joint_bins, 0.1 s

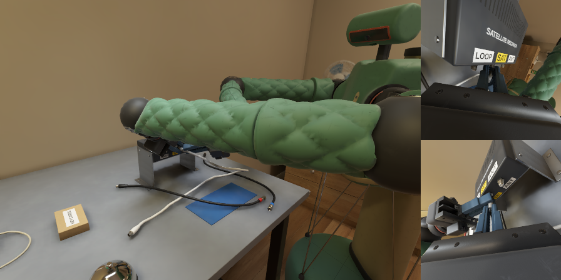R joints 93 -5 -98 99 -158 105 162, 729 321 127, 95 -9 -31, -31 -52 -80, 6. L joints 102 60 -104 93 -35 78 -7, 762 311 124, -27 -71 -65, -40 -53 75, 11. Torso joints 503. Camera 581 975 383, 11 -94 -32, -99 -12 2

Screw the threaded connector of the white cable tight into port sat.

128 128 128 128 128 128 128 0 141 127 119 140 95 121 140 0 128
